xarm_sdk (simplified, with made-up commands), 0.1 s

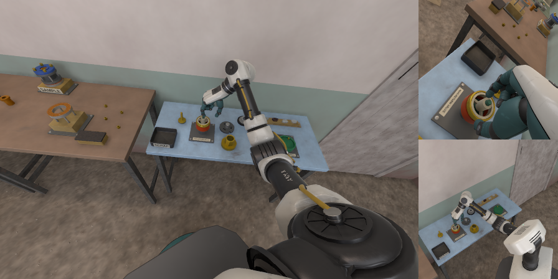R 567 -343 150, 0 0 -100, 44 90 0, 24, tips 15 20 125, 15 75 126, 6 43 75, -10 40 66, -22 39 59. Base. Head -30 45. Camera 137 -45 655, 49 -35 -80, -49 -87 8
arm.set_servo_cartesian([567.3, -343.2, 149.9, 179.8, -0.2, 153.9])
arm.set_gripper_position(211)
arm.move_thumb(15.0, 20.3, 124.8)
arm.move_index(15.2, 75.4, 125.7)
arm.move_middle(5.8, 43.0, 74.6)
arm.move_ring(-10.1, 40.0, 66.0)
arm.move_little(-21.6, 39.0, 59.4)
base.move(0.0, 0.0, 0.0)
head.move(-30.1, 45.1)

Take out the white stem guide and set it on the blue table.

arm.set_servo_cartesian([591.0, -327.3, 148.7, 179.8, -0.1, 151.0])
arm.set_gripper_position(218)
arm.move_thumb(15.0, 20.2, 123.7)
arm.move_index(15.2, 72.9, 125.0)
arm.move_middle(5.8, 43.1, 74.6)
arm.move_ring(-10.4, 39.8, 65.3)
arm.move_little(-20.7, 39.5, 59.4)
base.move(0.1, 0.0, 0.0)
